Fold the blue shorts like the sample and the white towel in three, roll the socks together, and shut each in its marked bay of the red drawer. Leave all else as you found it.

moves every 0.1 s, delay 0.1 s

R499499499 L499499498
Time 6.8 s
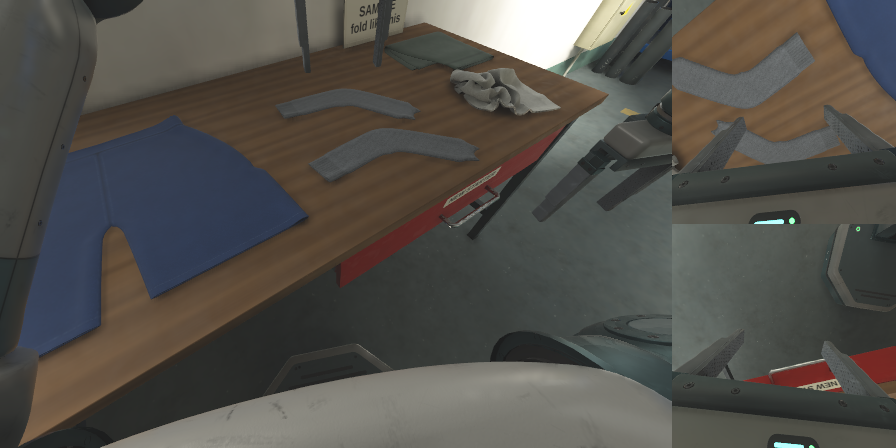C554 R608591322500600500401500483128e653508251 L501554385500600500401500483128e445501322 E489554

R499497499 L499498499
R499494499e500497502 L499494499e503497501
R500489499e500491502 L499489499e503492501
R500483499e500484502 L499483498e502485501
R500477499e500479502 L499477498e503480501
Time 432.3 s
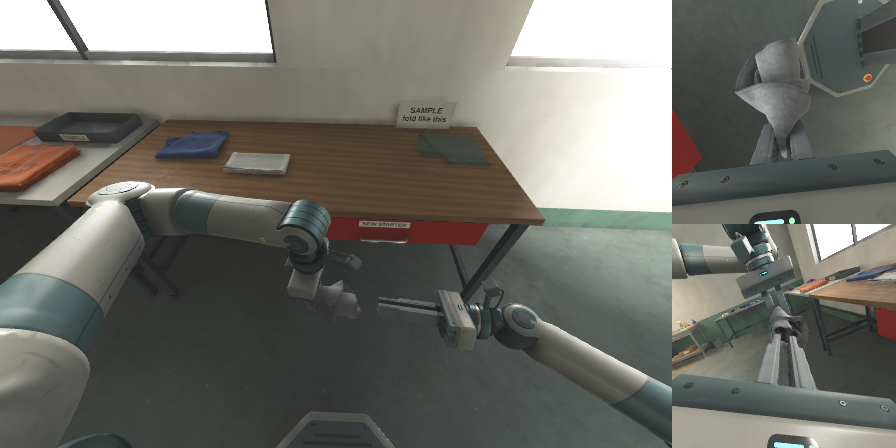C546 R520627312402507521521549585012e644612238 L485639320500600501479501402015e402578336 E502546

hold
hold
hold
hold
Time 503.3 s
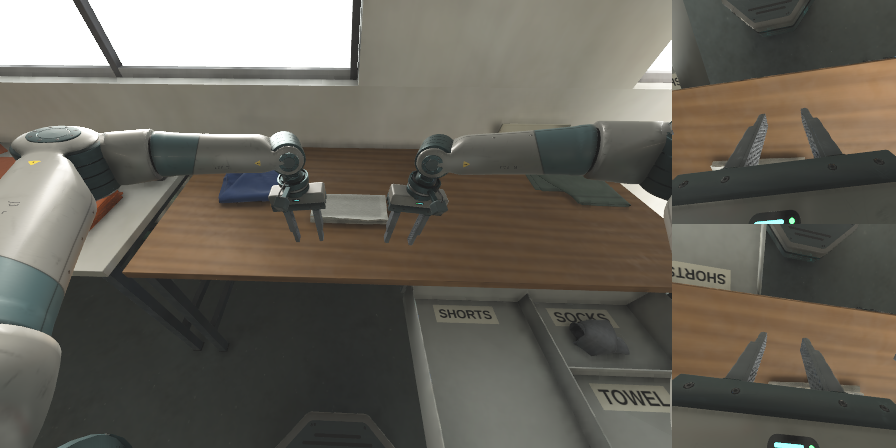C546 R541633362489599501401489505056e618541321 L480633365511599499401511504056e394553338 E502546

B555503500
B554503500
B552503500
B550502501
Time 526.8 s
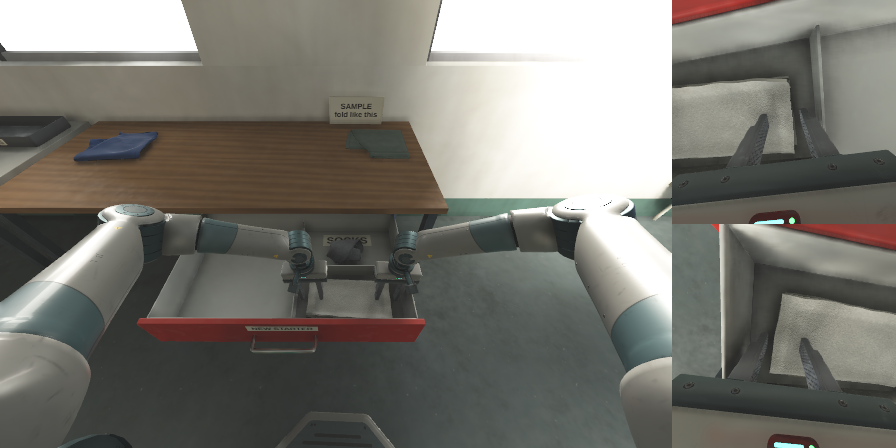C546 R540690350493600501400493502052e608576321 L478690351507600500400507503052e399587330 E502546

R500467499 L499466500
R500466499 L499465499
R500465499499500500500 L499465499
R500465499 L499466499500499501500
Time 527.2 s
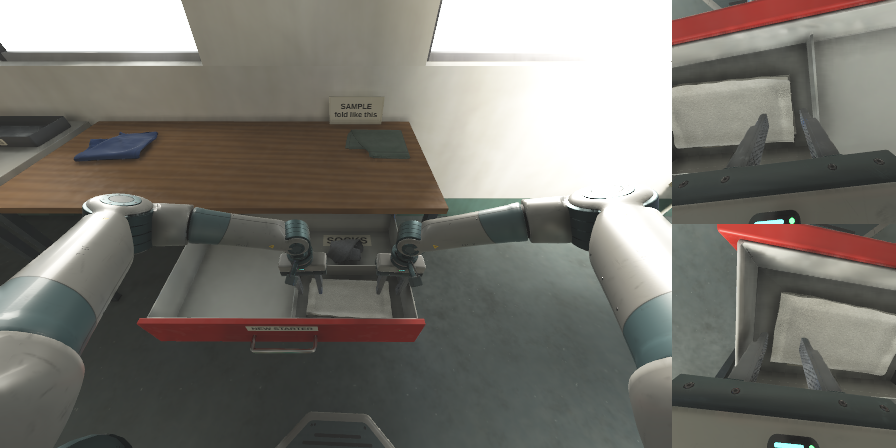C546 R540681350493600500400493502052e611569321 L477681352507600500400507503052e396581331 E502546

R500470499 L499471499
R500477498 L499477499
R500486499 L500486500
hold
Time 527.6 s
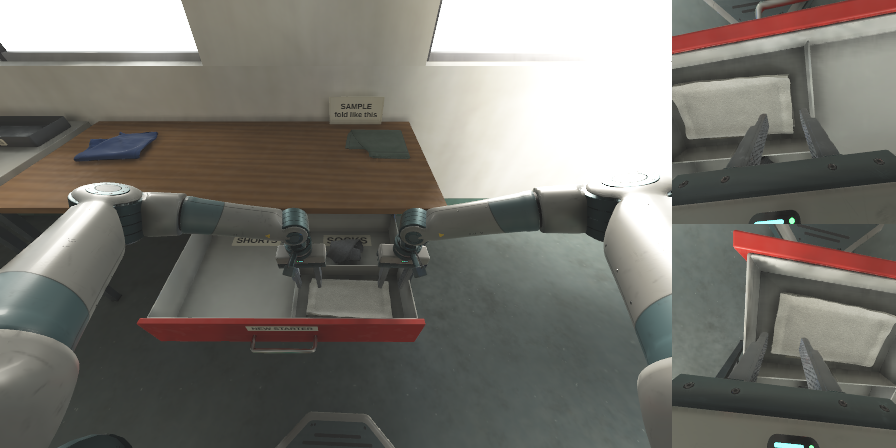C546 R540673350493600500400493502052e613564320 L477672352507600500400507502052e395576332 E502546

L500497499
R500499499
hold
hold
R500492499500503500510 L499493499500497500510
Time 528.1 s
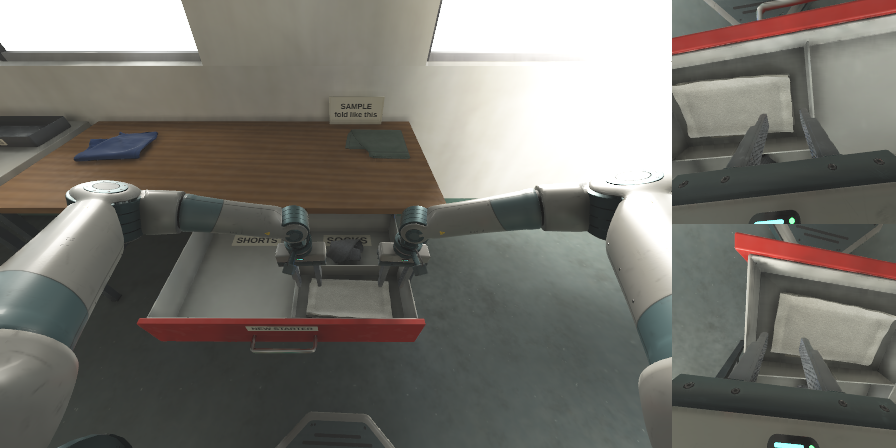C546 R540672350493600500400493502052e613564320 L477672352507600500400507502052e395576332 E502546

R499484500500507500500e501489501 L498485500500493500500
R498472501501512500500 L497473501500487499500e494484501
R497464502501516500500 L496464502500482499500e493480501
R495458504501519500500 L496458504500480499500
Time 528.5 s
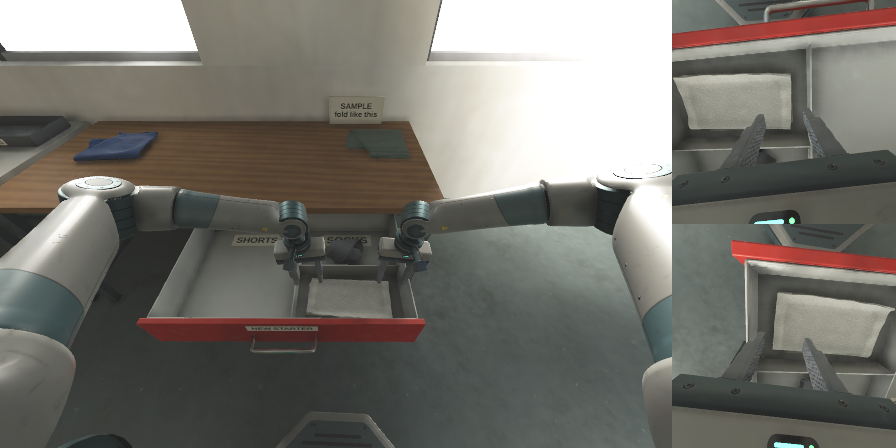C546 R539663351493600501402493516062e614559320 L476663352507600501401507487062e393572332 E502546

R494458505500520500500 L496457505500479500500
R495465505500520500500 L496465506501478500500
R496474505500520501500 L496474505500478500500
R497483505500520501500 L498483504500478500500
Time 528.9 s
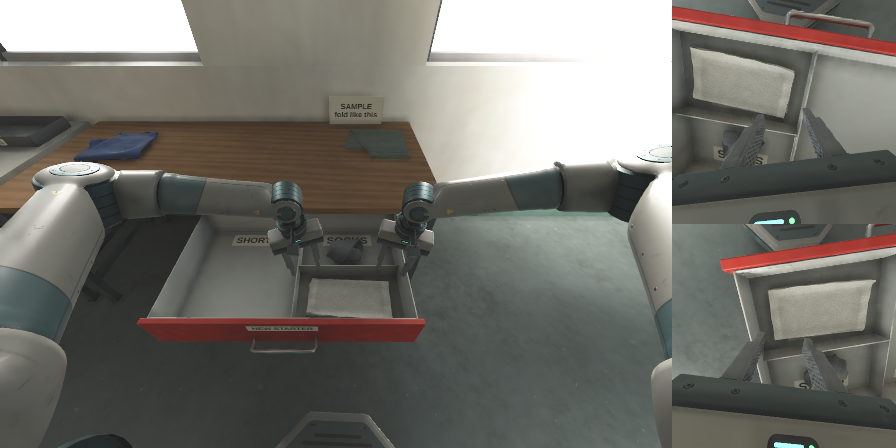C546 R538652353493600503408492538062e615553320 L475652355507600503408508462062e390566332 E502546

R498486506500520501500 L499486505500479500500
R498487508501519500500 L499488506501479500500
R498488509501519500500 L499488507501478499500
R497488510501519500500 L498488508501478499500
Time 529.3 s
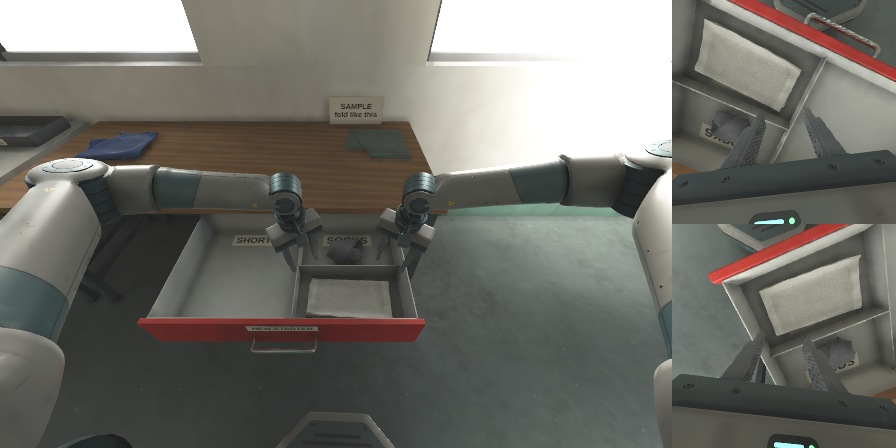C546 R537649355493600505417492556062e615551320 L475649356506600505418508444062e390565332 E502546

R497488511500520500500 L498488509501478499500
R497488512500520500500 L498488511500479500500
R497488514500520500500e492495505 L498488512500479500500
R497488515501520501500e491494505 L498488513500479500500
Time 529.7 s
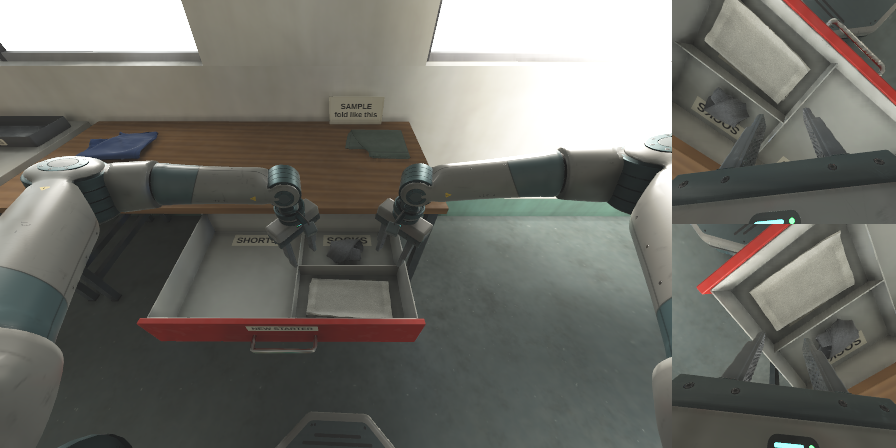C546 R537645360495600506432492573062e613550321 L474645360505600507434509425062e390564333 E502546

R497487516501520501500 L498488513501478500500
R497488517501520500500 L498488513501478499500
R497487518501520500500 L498487514501478499500
R496487518501520500500 L498487515501478500500e507492504
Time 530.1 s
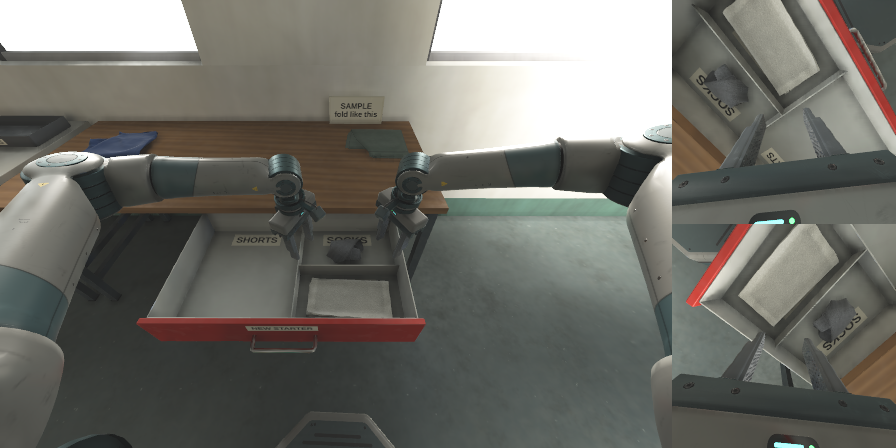C546 R536640366496600509454491588062e610547323 L474640366504600509459510410062e391562333 E502546

R496487519501520500500 L498487516501479500500
R496487520501520500500 L498487517501479500500
R497488520500519500500 L497488517500479500500
R497488520500519501500 L497488517500478499500
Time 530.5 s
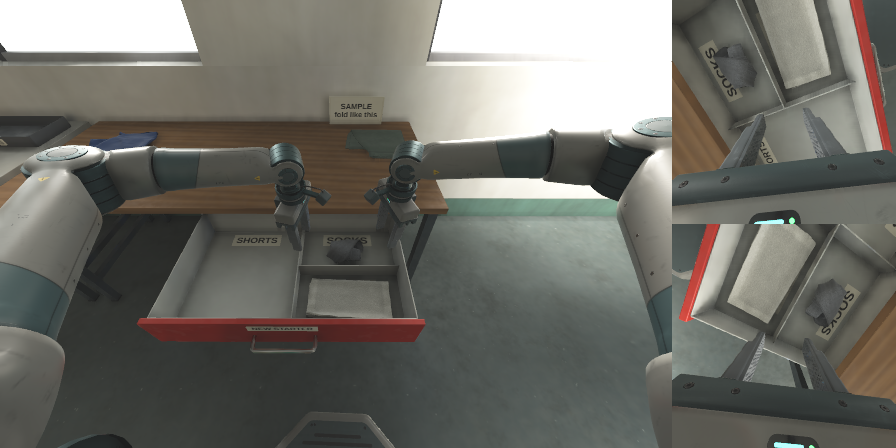C546 R534637372498600509472490596062e607546325 L473637371502600510479510403062e393560334 E502546

R497488520501519501500 L498488517501479499500
R497489517501517500500 L499489514501482500500
R497491513501513500500 L499491510501486500500
R499494508501508500500 L499494506
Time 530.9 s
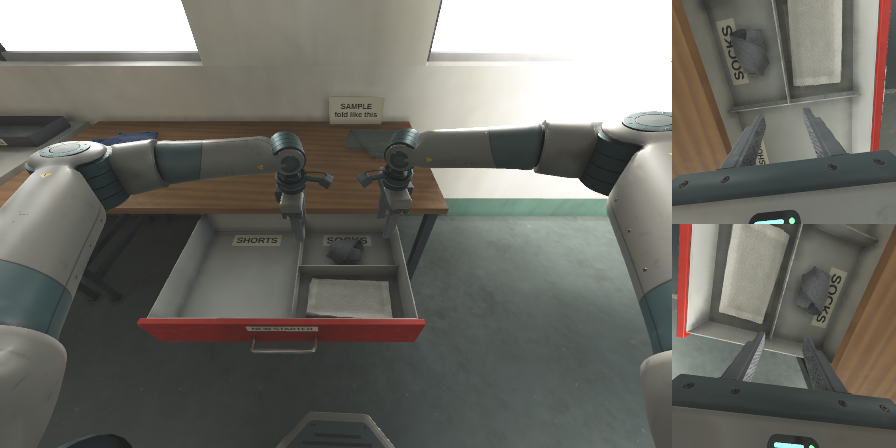C546 R534634378500600510492490599062e603545327 L473634376500599510500510401062e395558335 E502546

hold
L500498500500499500500
R500499499500500500500
hold
hold
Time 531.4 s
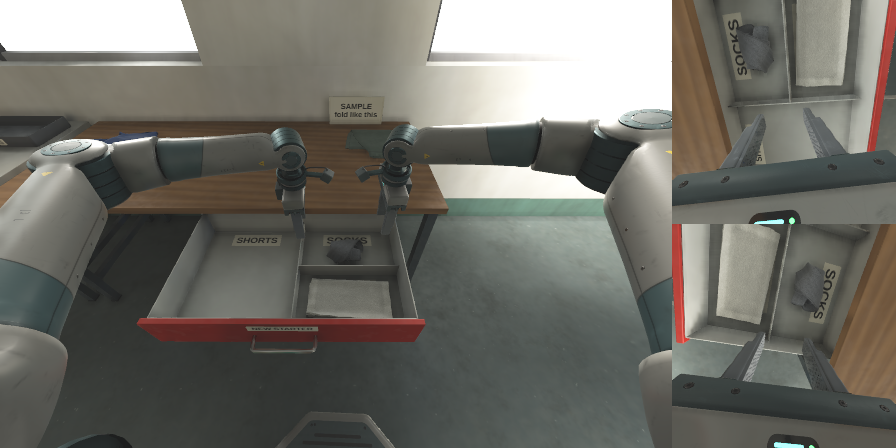C546 R534633380500599510495490599062e603545327 L472634377500599510504510401062e395558335 E502546

B500502500
B501506500
B502512500
B504519500
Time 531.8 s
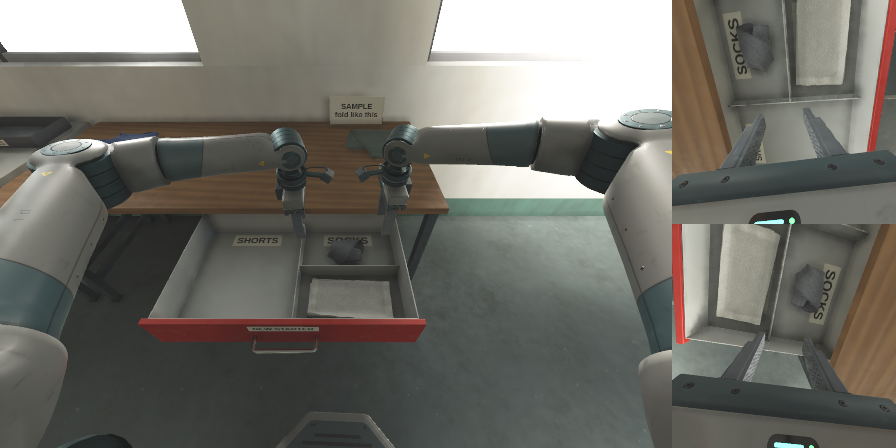C546 R533634380499599510495490599062e603545327 L472633377499599510504510401062e395558335 E502546

B505525500
B506532500
B506538500
B507543500
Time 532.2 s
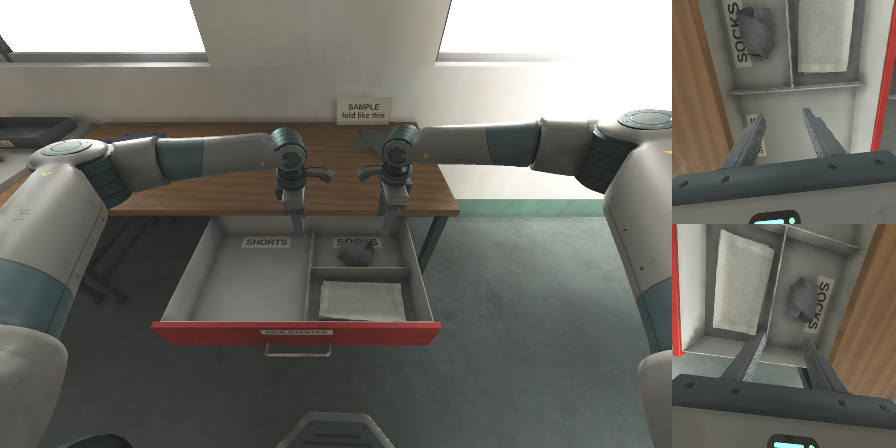C546 R533634380499599510495490599062e602545327 L472634377500599510504510401062e394558335 E502546

B508548500
R499498499 B510553501
B511558501
B511562500
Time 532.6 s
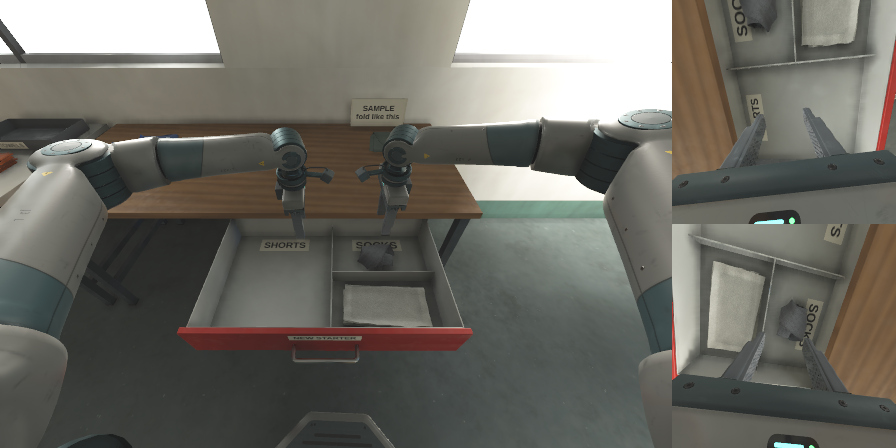C546 R533633380499599510495490599062e602545327 L472633377500599510504510401062e395558335 E502546

B511565500
B512568500
B513571501
B513573500
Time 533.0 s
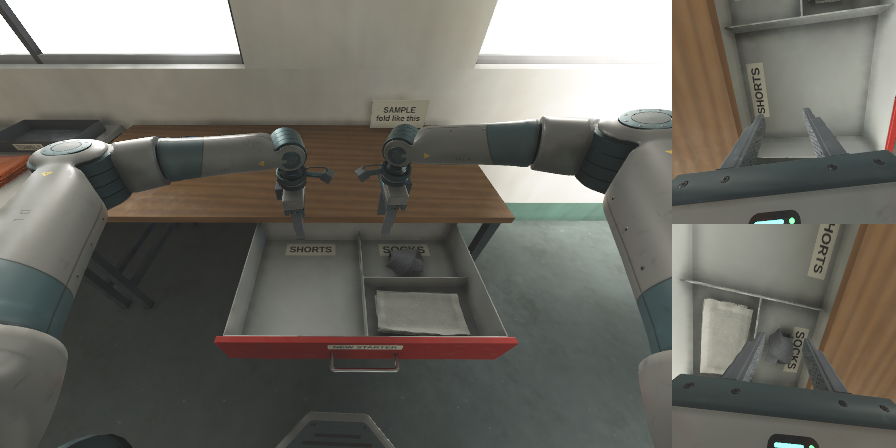C546 R533633380500599510495490599062e606545326 L472633377500599510504510401062e399558335 E502546

B513574500
B513575500
B513575501
B513575501
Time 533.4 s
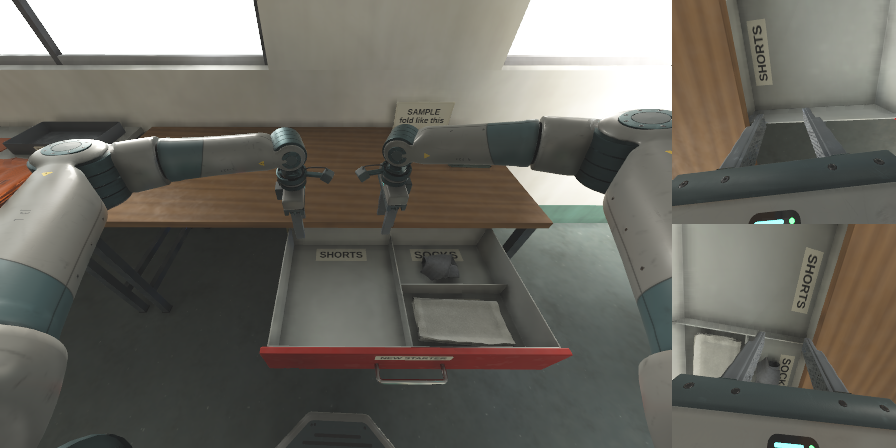C546 R534633379500599510495490599062e607545326 L473634377500599510504510401062e399558334 E502546

B513574501
B513573500
B513570500
B512567500
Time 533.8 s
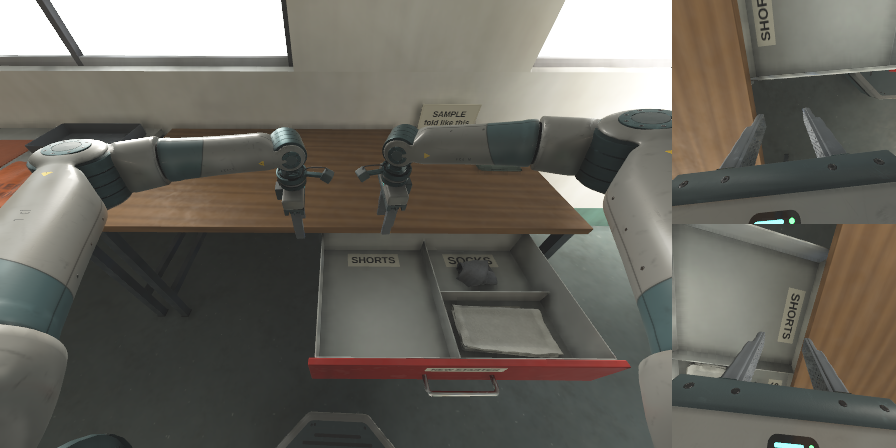C546 R534633379500599510495490599062e603545327 L473634377500599510504510401062e395558335 E502546

B511564501
B511561501
B510556500
B509552500
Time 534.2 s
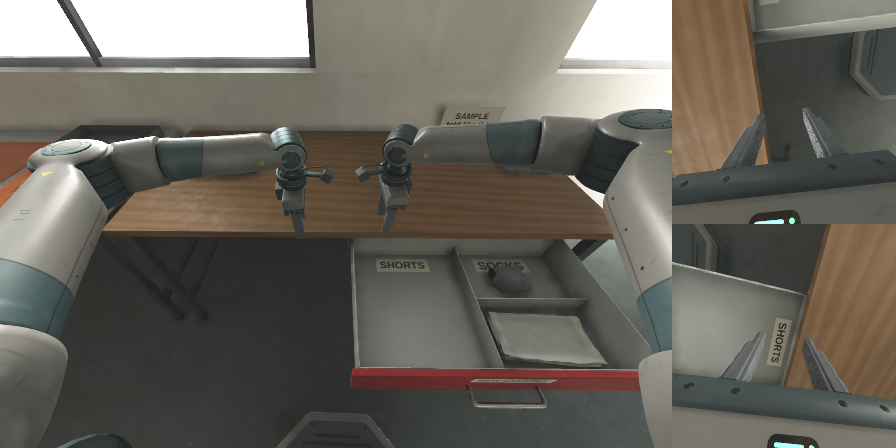C546 R534633379500599510495490599062e606545326 L473634377500599510504510401062e398558334 E502546

B508547500
B508541500
B507535500
B505529500
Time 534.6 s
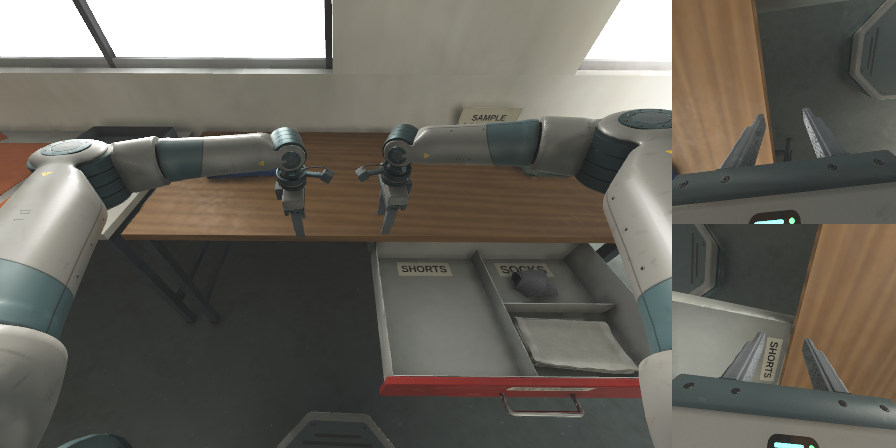C546 R534633379500599510495490599062e603545327 L473634377500599510504510401062e396558335 E502546

B504523500
B503517500
B502511500
hold
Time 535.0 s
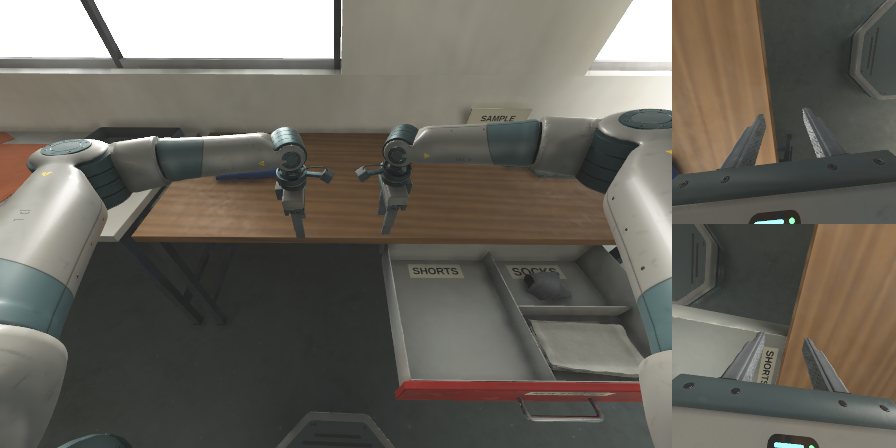C546 R534633379500599510495490599062e603545327 L473634377500599510504510401062e396558335 E502546

B503504500
B508509501
B514516500
B520522500
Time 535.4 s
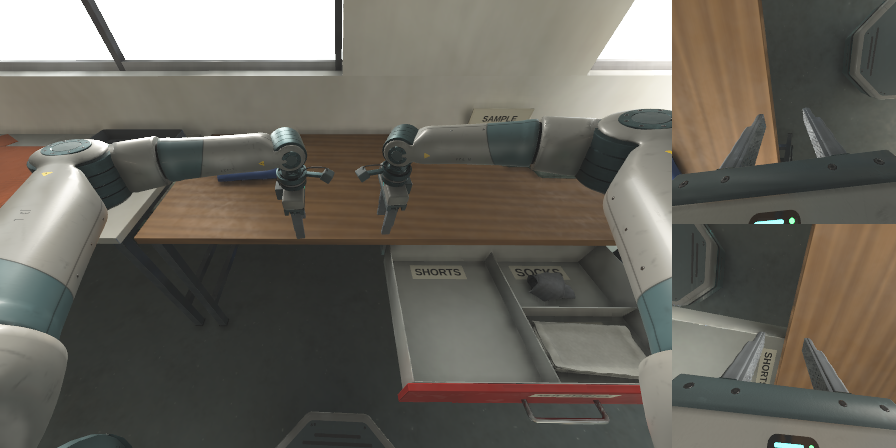C546 R533633380499599511495489599062e601545328 L472633377499599511504511401062e394558336 E502546

B526529500
B530534501
B534539501
B538543501
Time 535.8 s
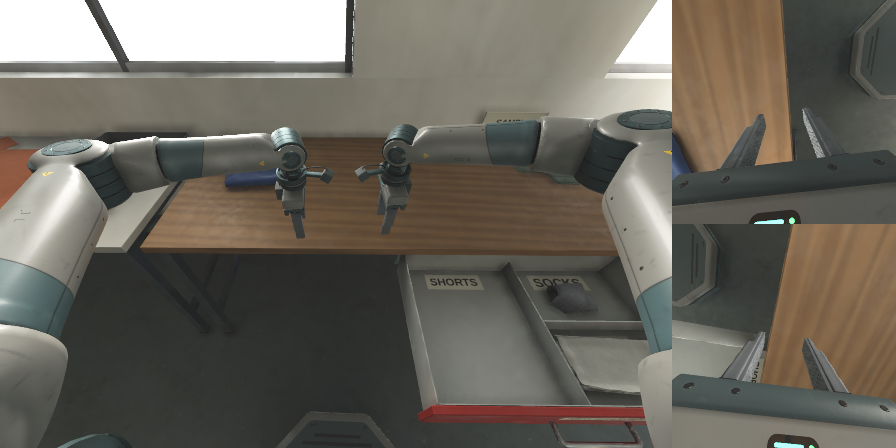C546 R533634380500599510495490599062e602545327 L472634377500599510504510401062e395558335 E502546

B542547500
B544550500
B546552501
B548554501
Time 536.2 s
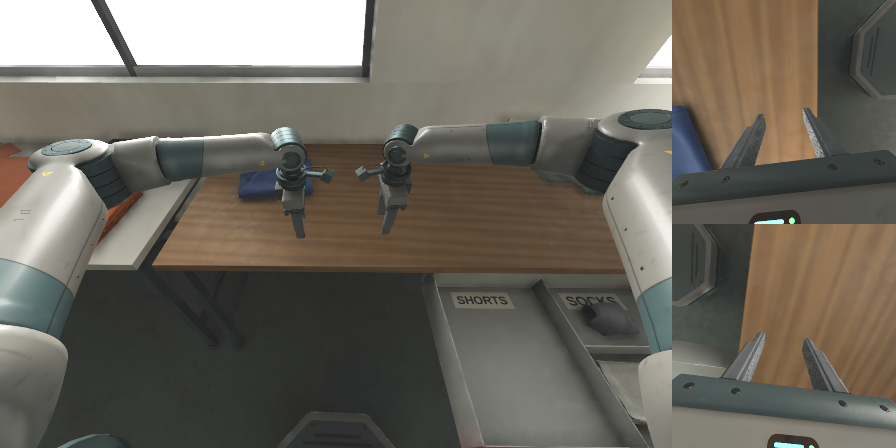C546 R533633380500599510495490599062e602545327 L472634377500599510504510401062e395558335 E502546

B549555501
B549556501
B548555501
B547553501
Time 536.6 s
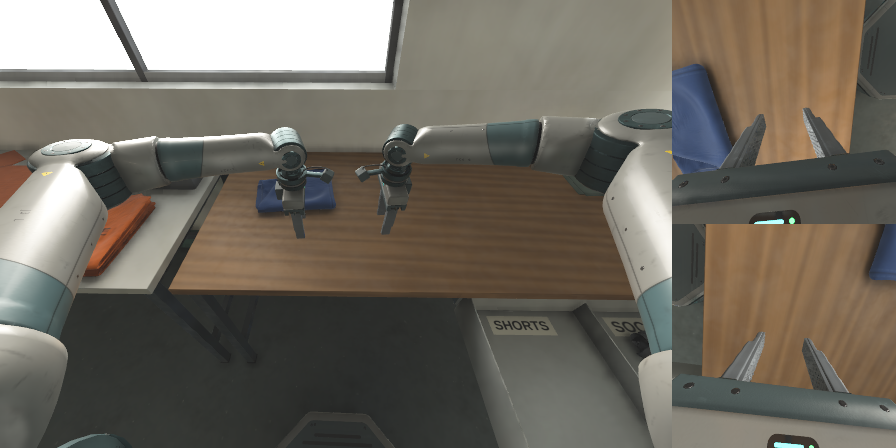C546 R534633379500599510495490599062e606545324 L473634377500599510504510401062e398558332 E502546

B545551501
B542548501
B539544501
B535540501
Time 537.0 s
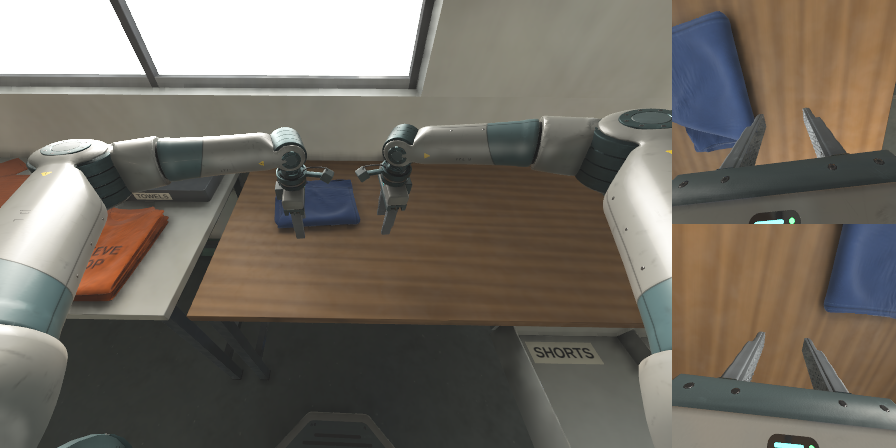C546 R534633379500599510495490599062e605545324 L473634376500599510504510401062e398558333 E502546

B531536500
B527531500
B522524500
B516518501
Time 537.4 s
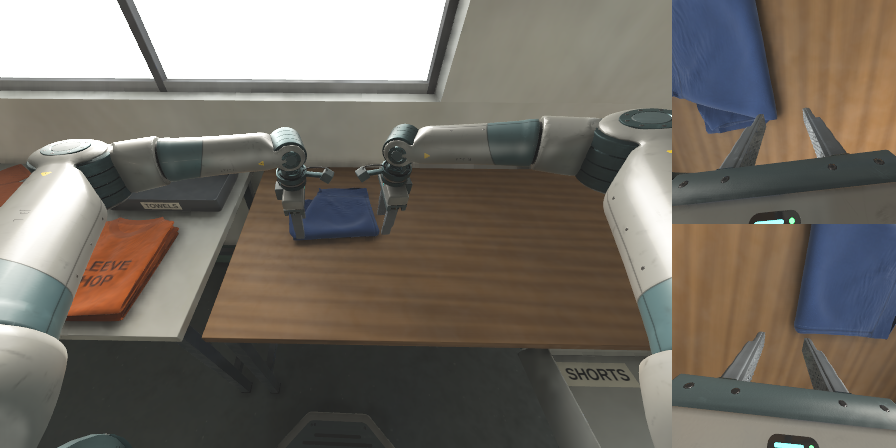C546 R534633379500599510495490599062e604544325 L473634376500599510504510401062e397558334 E502546

B511512500
hold
hold
hold
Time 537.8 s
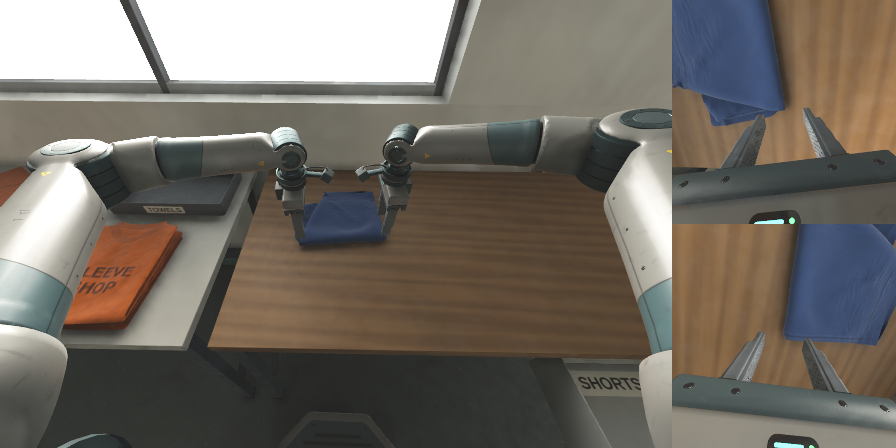C546 R534633379500599510495490599062e603544327 L473633376500599510504510401062e395558335 E502546

hold
hold
hold
hold
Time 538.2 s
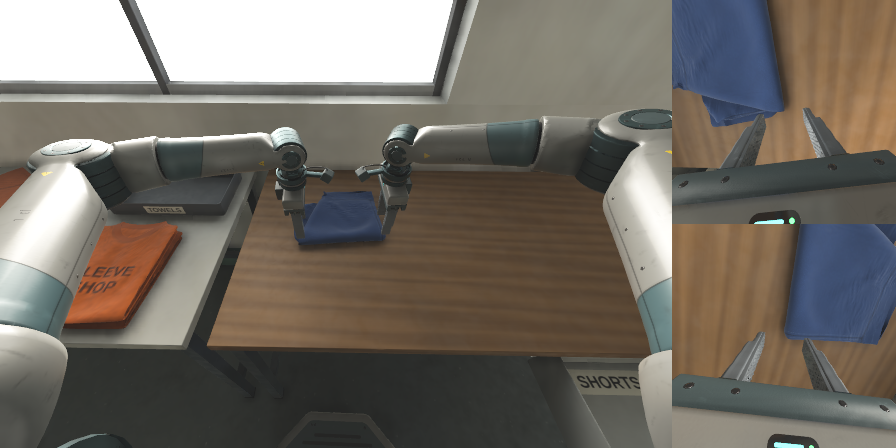C546 R534633380500599510495490599062e603545327 L473634377500599510504510401062e395558335 E502546

hold
hold
R500503503500500500508 L501503503500500500508
R498509508 L502508508
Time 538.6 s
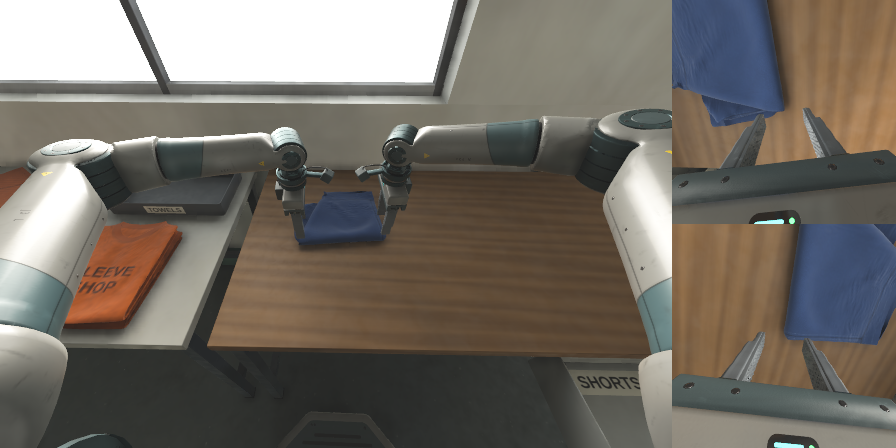C546 R533634380500599510495490599070e603545327 L473634377500599510504510401070e395558335 E502546

R497517514499500500500 L504517514499500500500
R497523518 L505523518499499500500
R497528517498500500500 L505528517498499500500
R497532513 L504531513
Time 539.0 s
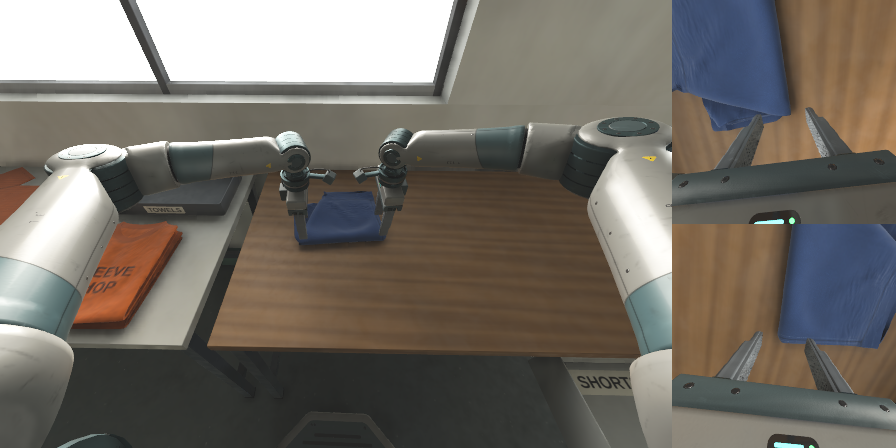C546 R533641385500600509495491600070e598550329 L474641382500600509505509400070e400562336 E502546

R498534508 L503533508
R499534504 L501534504
R499529502 L500530502
R500523501 L501523501
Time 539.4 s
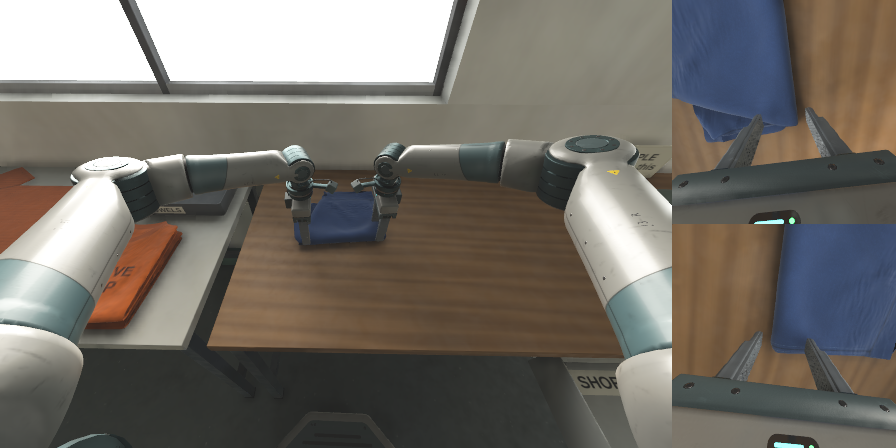C546 R532652387500600508495492600070e595557330 L475652385500600508505508400070e403569337 E502546

R500514500 L501514500
R500506499
hold
hold
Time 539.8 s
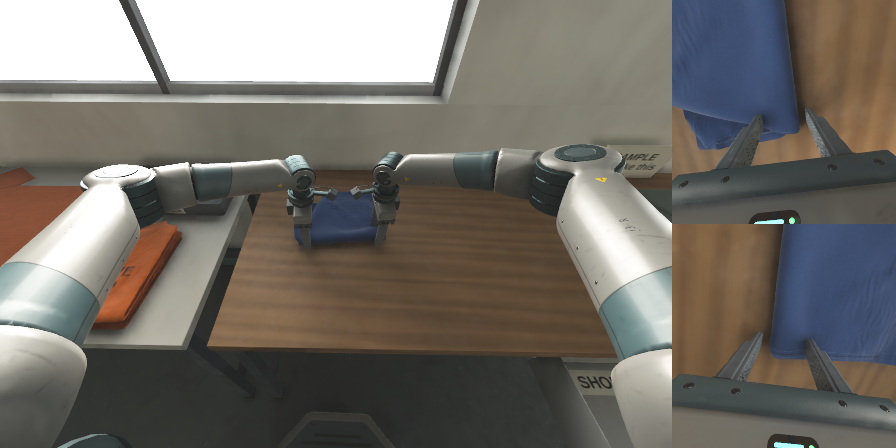C546 R532656388500600508495492600070e594560330 L475656385500600508505508400070e403571337 E502546

hold
R500500499
R500501499 L500501499
R500503499 L500502499
R500503499 L500503499
R500504499 L500503499
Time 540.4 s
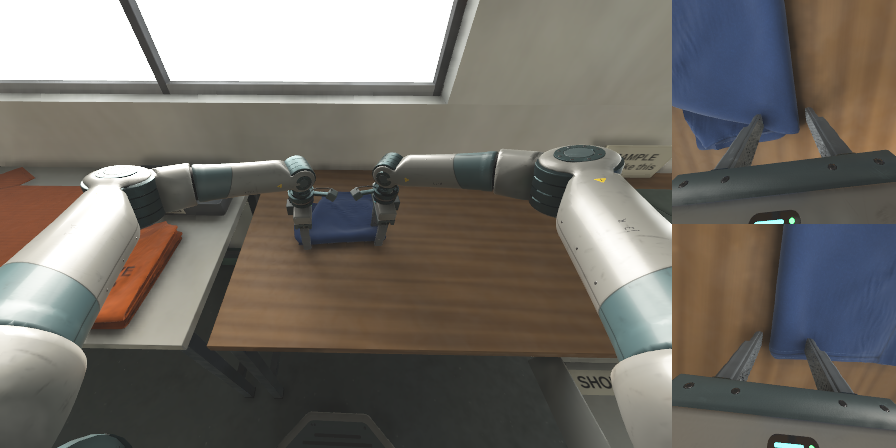C546 R532657388500600508495492600070e594560330 L475656385500600508505508400070e403571336 E502546

R500503500 L500504499
L500504500
L500504500
R500500499 L499503500
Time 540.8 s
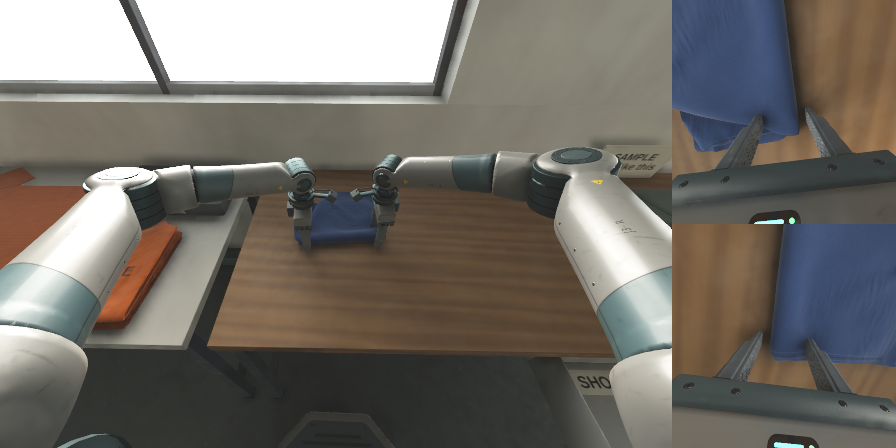C546 R532658388500600508495492600070e593561330 L475658385500600508505508400070e404572336 E502546

R500501499 L499502499
R500502499
R500502499 L500502499
R500502499
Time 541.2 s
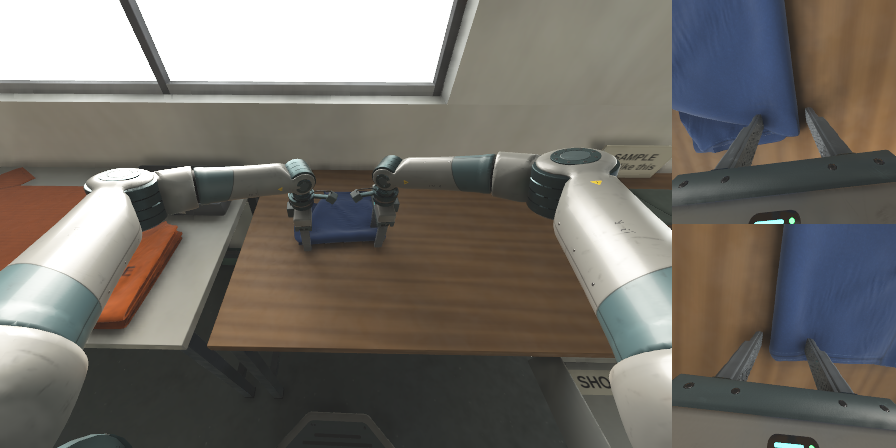C546 R532658388500600508495492600070e593561331 L475658385500600508505508400070e404572337 E502546

R500502499
hold
hold
hold
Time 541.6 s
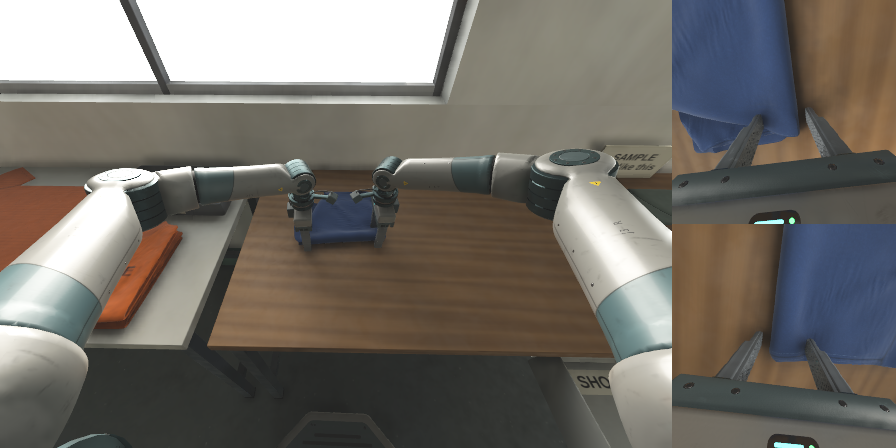C546 R532659388499600509495491600070e593562331 L475658386500600509505509400070e404573337 E502546

hold
R500501499
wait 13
R500501499499500500460 L499502499499500500460
R500501501499500500460 L499502501499500500460
R500501503499500500460 L499502503499500500460
R500502504499500500490 L500502504499500500490
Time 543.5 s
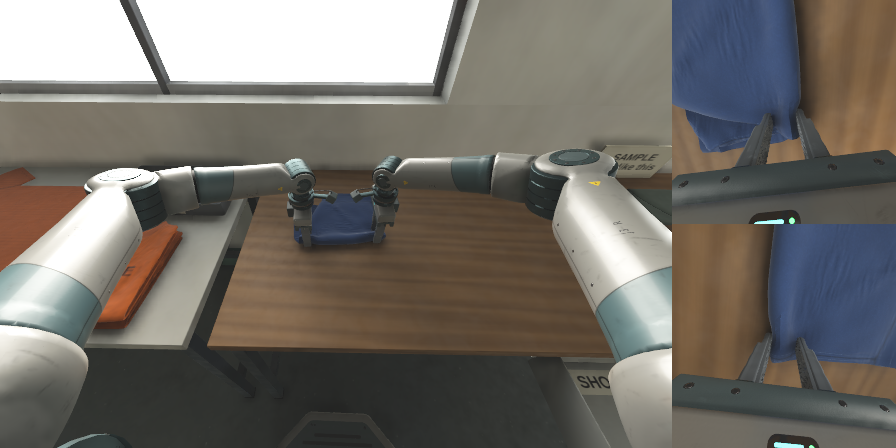C546 R532658389499600508495492600029e593562331 L475658386500600508505508400029e404572337 E502546

R500502505499500500490 L499503505499500500490
R500503507500500499490 L499503507500500501490
R500503506500500499490 L499503507500500501490
R500503507500500499490 L499502508500500501490
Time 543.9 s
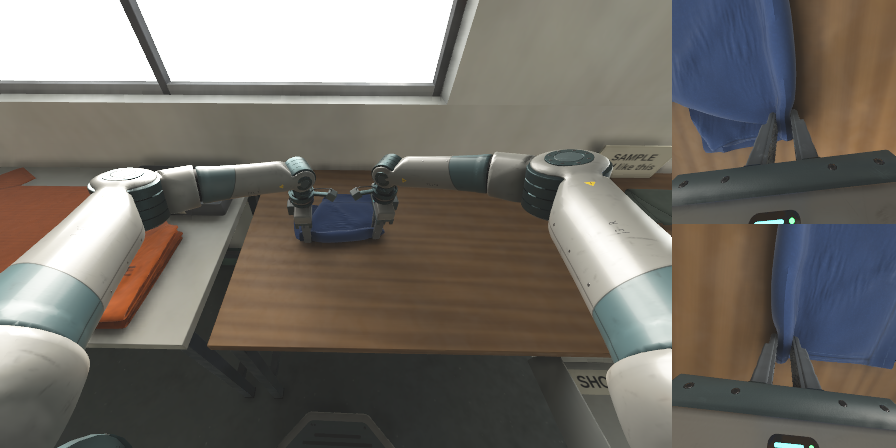C546 R532658392499600508495492600015e591562332 L475658389500600508504508400016e405572338 E502546

R501503508499500500492 L498503508500499500492
R501502508499500500493 L498503508500499500492
R501502508500500500494 L498503507500500500495
R501503506500500499494 L498503506500500501495
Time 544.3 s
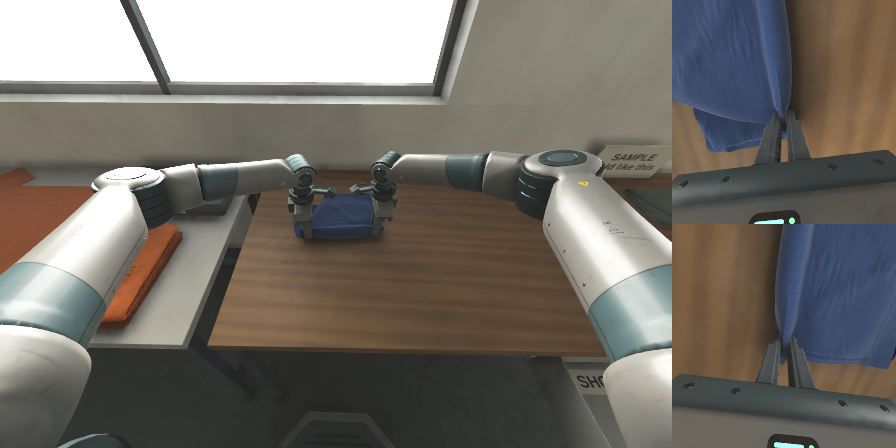C546 R531658394499600508495492600010e589563332 L475658391500600508505508400008e407572338 E502546

R501503503500500499495 L498502504
R501503501500500499495
R502503500500500499495
hold
L499503500
